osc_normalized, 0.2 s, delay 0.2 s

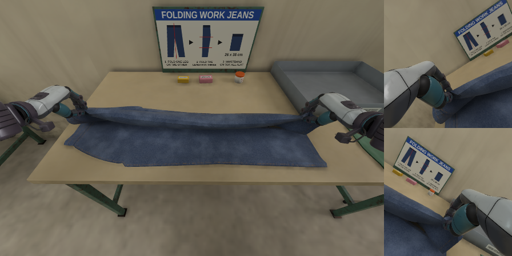R 637 -440 922, 47 0 -88, 88 0 47, 0, tips 23 52 152, 30 71 155, 6 67 153. L 664 434 931, 46 -1 -89, -89 0 -46, 0, tips 23 -52 151, 30 -70 154, 6 -67 153. Base. Head 0 49. Camera 235 0 1311, 66 0 -75, 0 -100 0

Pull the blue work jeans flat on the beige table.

[-0.116, -0.001, -0.093, 0.003, -0.063, 0.004, 1.00, 0.000, 0.000, 0.000, 0.000, 0.000, 0.000, 0.000, 0.000, 0.000, -0.083, 0.004, -0.098, 0.007, -0.056, 0.000, 1.00, 0.000, 0.000, 0.000, 0.000, 0.000, 0.000, 0.000, 0.000, 0.000, 0.000, 0.000, 0.000, 0.000, 0.000]
